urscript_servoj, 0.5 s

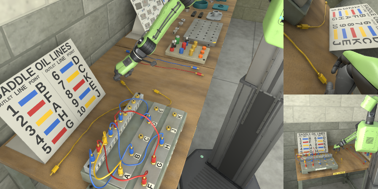R joints -41 63 89 -25 51, 287 -582 31, -7 -41 -91, 99 -13 -2, 14, tips 17 26 107, 17 67 108, 6 43 74, -10 40 66. Torso joints 868. Base. Camera 855 127 706, -54 -53 -65, -72 70 3
servoj([-0.7073, 1.0912, 1.5483, -0.4447, 0.8853])
rq_move(218)
set_thumb([0.017, 0.026, 0.107])
set_index([0.017, 0.067, 0.108])
set_middle([0.006, 0.043, 0.074])
set_ring([-0.010, 0.040, 0.066])
set_torso([0.868])
set_base([0.000, 0.000, 0.0000])

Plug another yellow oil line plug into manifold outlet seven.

servoj([-0.5758, 0.9292, 1.4291, -0.3916, 0.6902])
rq_move(217)
set_thumb([0.017, 0.027, 0.107])
set_middle([0.006, 0.044, 0.073])
